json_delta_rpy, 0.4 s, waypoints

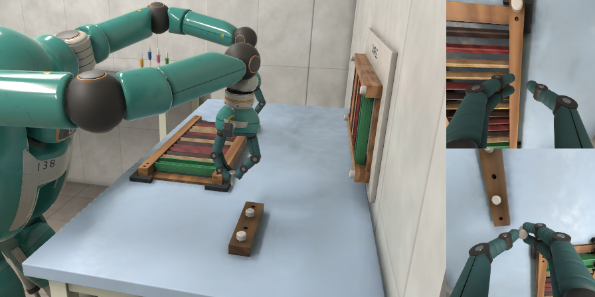R 561 14 94, -4 0 -100, -100 1 4, 4, tips 0 -10 144, 12 11 146, -12 11 146. L 507 472 86, 6 0 -100, 100 -1 6, 19, tips 0 19 145, 12 -17 147, -12 -18 147. Base. Camera 724 -796 458, -21 91 -35, 97 23 1

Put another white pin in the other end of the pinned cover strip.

{"right": {"position": {"x": -38.4, "y": 73.0, "z": -2.1}, "rotation": {"roll": 0.2, "pitch": 0.6, "yaw": 0.0}, "grip": 0.00, "thumb": {"thumb_x": 0.0, "thumb_y": 33.6, "thumb_z": -23.6}, "index": {"index_x": 0.0, "index_y": -30.6, "index_z": -17.5}, "middle": {"middle_x": 0.0, "middle_y": -30.6, "middle_z": -17.4}}, "left": {"position": {"x": 21.7, "y": -90.8, "z": -0.8}, "rotation": {"roll": -0.3, "pitch": 2.5, "yaw": 0.0}, "thumb": {"thumb_x": 0.0, "thumb_y": 0.2, "thumb_z": 0.1}, "index": {"index_x": 0.0, "index_y": -0.3, "index_z": 0.1}, "middle": {"middle_x": 0.0, "middle_y": 0.1, "middle_z": 0.1}}, "base": {"forward": 0.0, "left": 0.1, "turn_left": 0.0}}
